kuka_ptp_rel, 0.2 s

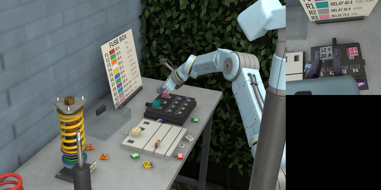R joints 18 53 17 65 27 40 84, 815 -21 119, 59 45 -67, 70 -70 15, 26. Torso joints 395. Base. Camera -517 670 819, 82 -37 -44, -41 -91 1

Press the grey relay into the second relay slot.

PTP_REL {A1 3.10, A2 4.84, A3 3.74, A4 -3.62, A5 3.78, A6 2.52, A7 -1.96}
GRIP(0.0)
